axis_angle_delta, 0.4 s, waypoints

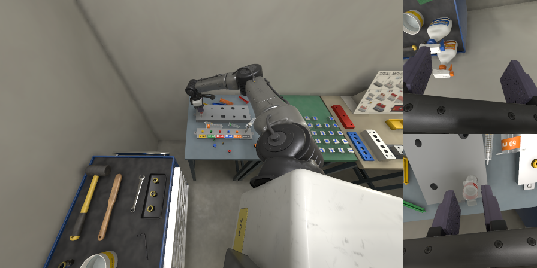R 384 -644 128, -25 -8 -97, -32 95 0, 31. L 338 487 578, 0 0 -100, 0 100 0, 94. Base. Head -71 60. Camera 182 -63 824, 16 -48 -86, -95 -32 0

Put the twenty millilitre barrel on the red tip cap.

right position: 0.0 0.0 -4.1
head: 0.1 0.0
